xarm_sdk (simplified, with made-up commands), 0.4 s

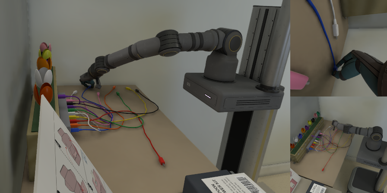R 564 -337 11, -35 -58 -74, 86 -52 0, 3, tips 12 28 104, 13 52 105, 5 36 62. Base. Camera 740 908 413, -34 -88 -33, -94 33 10
arm.set_servo_cartesian([564.2, -337.0, 10.8, 179.8, 42.2, 58.6])
arm.set_gripper_position(35)
arm.move_thumb(12.3, 28.3, 104.3)
arm.move_index(13.0, 52.1, 105.0)
arm.move_middle(5.5, 36.4, 62.0)
base.move(0.0, 0.0, 0.0)

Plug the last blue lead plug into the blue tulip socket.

arm.set_servo_cartesian([564.1, -337.2, 10.1, 179.8, 42.2, 58.6])
arm.set_gripper_position(0)
arm.move_thumb(13.1, 36.6, 102.6)
arm.move_index(13.9, 44.7, 103.2)
arm.move_middle(5.2, 36.0, 61.6)
